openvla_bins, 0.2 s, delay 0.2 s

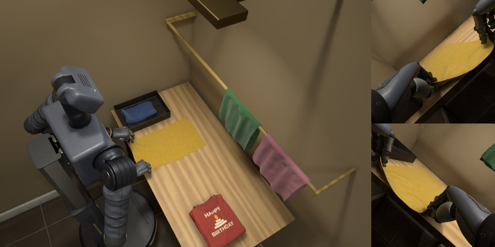R -229 256 1569, 28 30 91, 67 -74 4, 0, tips 15 37 125, 22 50 125, 3 49 126, -12 47 122, -28 49 110. L -329 105 1672, 39 45 80, -89 41 20, 0, tips 14 -41 124, 24 -50 126, 3 -48 126, -13 -47 122, -28 -49 109. Base. Camera 2248, 4 -59 -81

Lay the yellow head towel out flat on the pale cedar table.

129 127 128 128 128 128 0 127 121 131 129 134 130 128 133 129 128 130 128 128 131 128 130 127 128 128 128 128 0 127 135 131 129 123 130 128 124 129 128 125 128 128 125 129 128 128 128
